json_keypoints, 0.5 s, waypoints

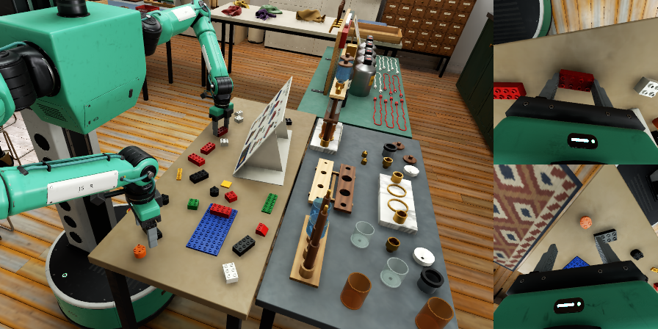R 417 -249 833, 0 -1 -100, -85 53 0, 77. L 287 449 739, 0 -1 -100, 25 97 -1, 62. Base. Camera 824 -684 1475, -27 76 -59, 92 38 8
{"right": {"points": [416.9, -247.8, 953.1, 457.8, -275.2, 833.3, 375.3, -223.4, 832.9]}, "left": {"points": [286.6, 449.6, 859.1, 297.2, 488.4, 738.8, 276.5, 408.6, 739.5]}, "base": [0.0, 0.0, 0.000]}

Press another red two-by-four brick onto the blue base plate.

{"left": {"points": [288.0, 449.5, 868.9, 296.8, 483.4, 748.6, 279.2, 413.1, 749.3]}, "base": [0.0, -0.1, 0.000]}
